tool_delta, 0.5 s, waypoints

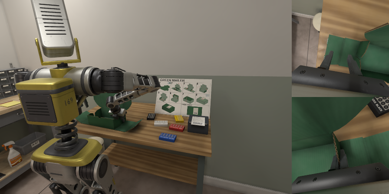R -193 495 1030, 20 85 48, 92 0 -39, 2. L -499 405 1137, 11 97 24, 91 0 -41, 45. Base. Camera 519, -1 30 95, 100 5 0

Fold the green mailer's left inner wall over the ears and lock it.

R500501502499500500498 L506401536500472500500
